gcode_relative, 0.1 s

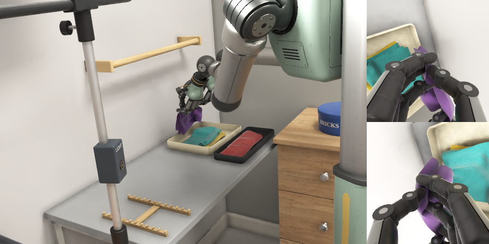R 774 8 929, 50 29 -82, -80 -19 -56, 0, tips 0 -12 143, 23 -7 143, 0 6 148, -23 -4 144. L 720 122 925, 52 24 -82, 84 6 55, 0, tips 0 8 144, 23 4 143, 0 -9 149, -23 7 143. Base. Camera -734 844 1393, 85 -42 -31, -47 -88 -9

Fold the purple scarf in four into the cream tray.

T1 G91 G1 X7.7 Y3.4 Z-3.2 A0.1 B-1.0 C0.6 S0.0
T2 G91 G1 X6.4 Y2.8 Z-2.9 A0.5 B-0.9 C0.8 S0.0
